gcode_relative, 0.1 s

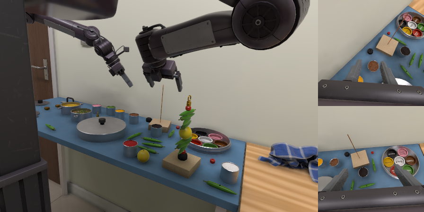R 384 -106 1065, 68 12 -72, 17 -98 0, 110. L 463 163 1027, 45 -42 -79, -67 -74 0, 44. Base. Camera -233 -510 1188, 79 55 -27, 59 -81 7

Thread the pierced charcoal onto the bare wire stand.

T2 G91 G1 X5.9 Y-5.0 Z-8.9
